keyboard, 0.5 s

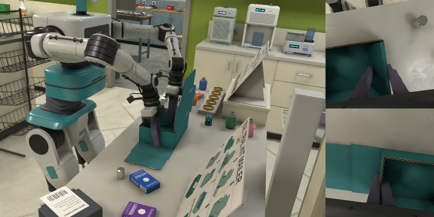R 24 598 1075, 20 98 -7, 32 0 95, 3. L 87 571 1273, 0 100 -1, 32 1 95, 42. Base. Camera 1415, 3 38 92, 100 -8 0

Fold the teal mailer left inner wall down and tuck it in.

R> x2 L> d2 f11 w8 i3 l1 x16
